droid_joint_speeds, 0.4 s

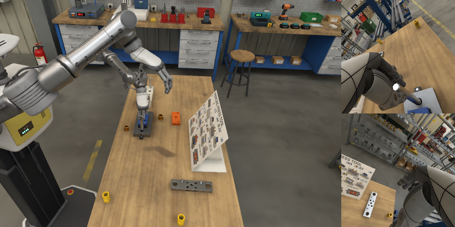R joints 121 23 -68 50 -100 92 -127, 659 130 572, 0 0 -100, 100 0 0, 104, tips 9 -10 133, 25 112 135, 7 113 135, -11 113 131. L joints 4 87 -14 124 100 -50 -32, 475 408 145, 1 0 -100, -50 86 0, 10, tips 16 -37 134, 27 -62 136, 7 -63 135, -11 -46 60. Torso joints 834. Base. Camera 920 -565 1031, -20 75 -63, 96 29 3

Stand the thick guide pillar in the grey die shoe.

[0.00, 0.00, 0.00, 0.00, 0.00, 0.00, 0.00, 0.00, 0.000, 0.000, 0.000, 0.000, 0.000, 0.000, 0.000, 0.000, 0.000, 0.000, 0.000, 0.000, -0.02, -0.10, -0.07, -0.06, -0.07, 0.04, -0.07, 1.00, 0.000, 0.000, 0.000, 0.000, 0.000, 0.000, 0.000, 0.000, 0.000, 0.000, 0.000, 0.000, 0.000, 0.000, 0.000, 0.000]
